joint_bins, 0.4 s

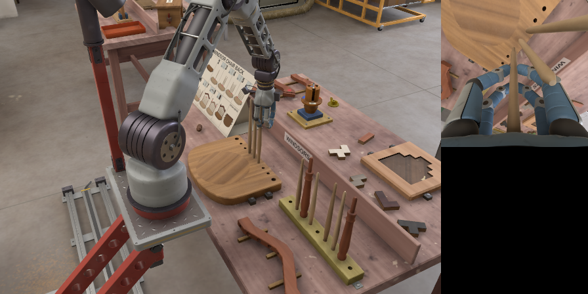R joints -30 40 104 -3 35 -7, 669 268 228, 2 -3 -100, 77 64 0, 7, tips 18 -12 146, 18 11 146, -18 4 146, -18 -7 146. Torso joints 564. Base. Camera -4 -823 1012, 34 75 -57, 91 -42 -2

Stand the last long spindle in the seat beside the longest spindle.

128 132 129 129 124 127 0 128 128 128 128 128 128 128 128 128 128 128 128 128 128 128 128
